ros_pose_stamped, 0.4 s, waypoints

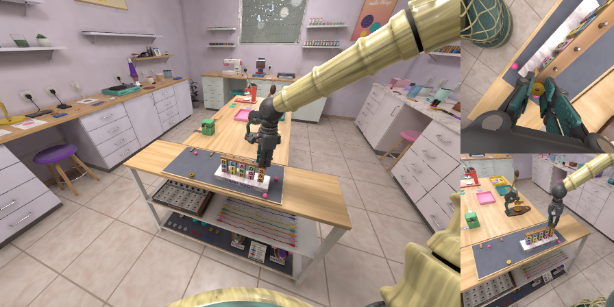R 616 -269 157, 0 0 -100, 99 -11 0, 21. Base. Head -12 36. Camera 136 -19 578, 79 -17 -59, -21 -98 0
pose: {position: {x: 0.6165, y: -0.2688, z: 0.1575}, orientation: {x: -0.745, y: -0.667, z: 0.002, w: 0.000}}
gripper: {position: 0.0210}
base: {forward: 0.0000, left: 0.0000, turn_left: 0.000}
head: {pan: -0.209, tilt: 0.627}

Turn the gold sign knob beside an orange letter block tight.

pose: {position: {x: 0.6159, y: -0.2691, z: 0.1574}, orientation: {x: -0.759, y: -0.651, z: 0.002, w: 0.000}}
gripper: {position: 0.0000}
base: {forward: 0.0003, left: 0.0000, turn_left: 0.000}
head: {pan: -0.203, tilt: 0.627}
